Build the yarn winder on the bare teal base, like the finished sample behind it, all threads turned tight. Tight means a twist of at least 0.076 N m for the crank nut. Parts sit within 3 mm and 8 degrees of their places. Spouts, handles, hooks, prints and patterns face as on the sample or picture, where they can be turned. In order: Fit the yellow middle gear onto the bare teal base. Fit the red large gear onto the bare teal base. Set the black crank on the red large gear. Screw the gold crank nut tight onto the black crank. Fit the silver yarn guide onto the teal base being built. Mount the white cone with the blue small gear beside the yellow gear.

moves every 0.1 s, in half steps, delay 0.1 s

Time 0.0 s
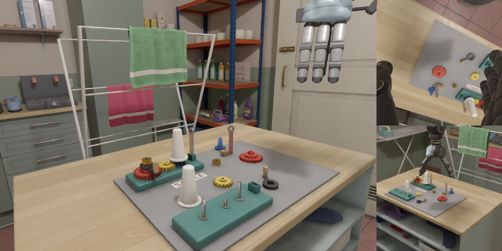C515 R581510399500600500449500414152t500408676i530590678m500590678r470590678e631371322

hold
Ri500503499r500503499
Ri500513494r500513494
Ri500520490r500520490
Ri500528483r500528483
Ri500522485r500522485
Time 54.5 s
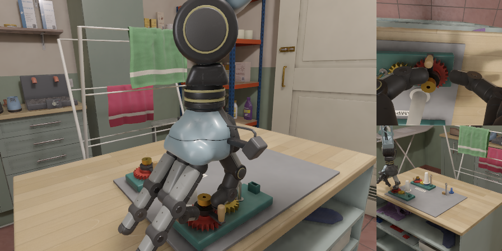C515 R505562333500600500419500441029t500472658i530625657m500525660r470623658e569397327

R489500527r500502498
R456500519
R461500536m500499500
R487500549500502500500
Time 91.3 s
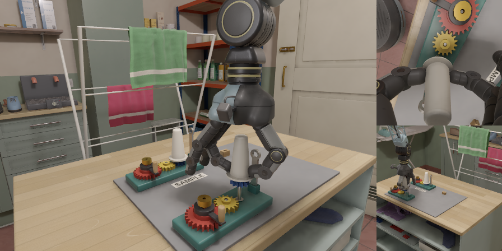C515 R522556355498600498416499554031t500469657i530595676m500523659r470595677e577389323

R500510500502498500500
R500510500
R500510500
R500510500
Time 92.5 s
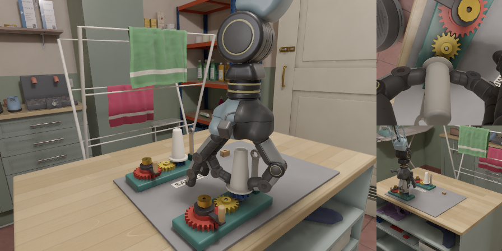C515 R522563355498600498415499553031t500469657i530595676m500523659r470595677e573393326

R500510500
R500510500
R500508500
hold
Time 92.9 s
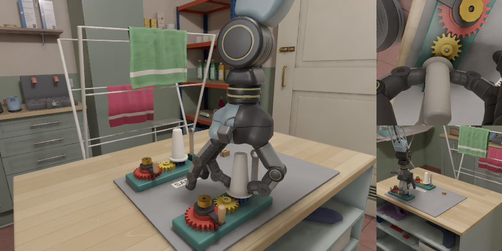C515 R522565355498600498415499553031t500469657i530595676m500523659r470595677e572394326

hold
Rt500504499m500493498
R500500500t500500501m500499500
R500498500t500499500m500501500
hold
Rt500499499
R500498500t500499499m500501499
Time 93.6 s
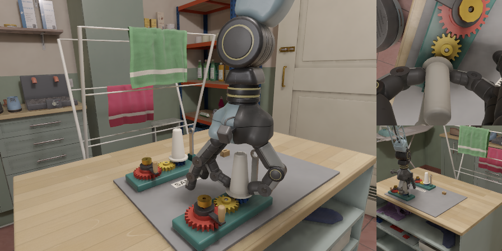C515 R522565355498600499415499553034t500468658i530595676m500525660r470595677e572394326

R500494500t500495500i500502499m500505500r500502499
R500488500t500491504i500514493m500512501r500516492
R502472500t500489510i500520489m500513507r500520488
R501454496t500491511m500511509r500520487
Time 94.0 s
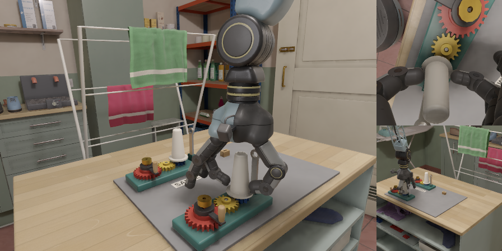C515 R522564355498600499415499553042t500464658i530598674m500530660r470599675e573394326

R502432488t500496506i500515489r500514489
R502420478t500501501i500511491r500511491
R504410468i500509493r500507494
R505408458t500501499i500505496
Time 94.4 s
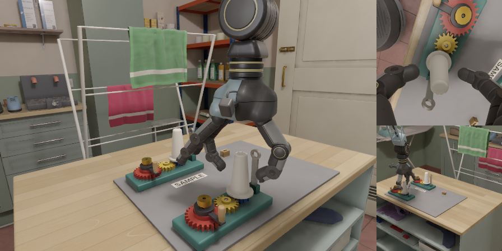C515 R523551353497600499415498553061t500456667i530619661m500541669r470620661e579386320

R506408454t500501499r500502498
R505410452
R505414452i500503497r500501499
R504424454
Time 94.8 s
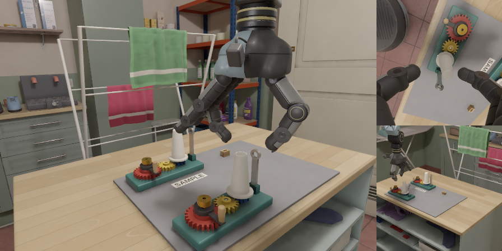C515 R524533344497600499415498553060t500457667i530622660m500541669r470624657e589374307

R505454462t500499500
R503484474
R500500488
R501502496
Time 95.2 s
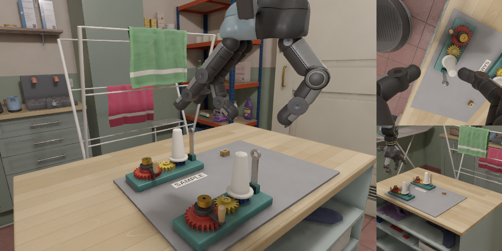C515 R525522337497600499415498553060t500458666i530622659m500541669r470624657e595369298

hold
hold
hold
hold
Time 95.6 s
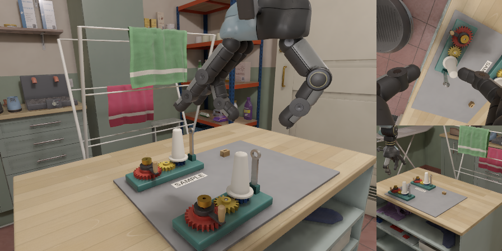C515 R525523336498600499415499553060t500457667i530623659m500541669r470624657e595369298

hold
hold
hold
hold
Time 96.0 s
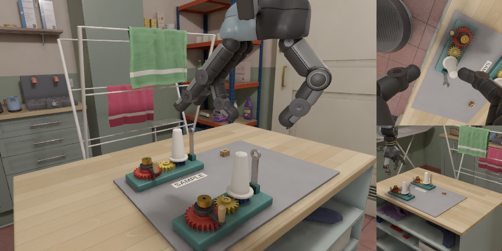C515 R525523336498600498415499553060t500457667i530623659m500541669r470624657e595369298

hold
hold
hold
hold
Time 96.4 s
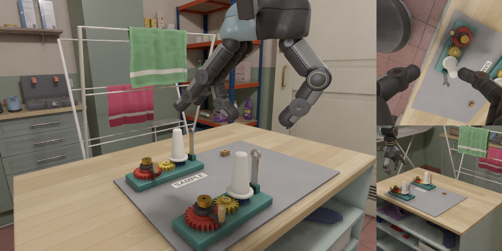C515 R525523336498600498415499553060t500457667i530623659m500541669r470624657e595369298

done
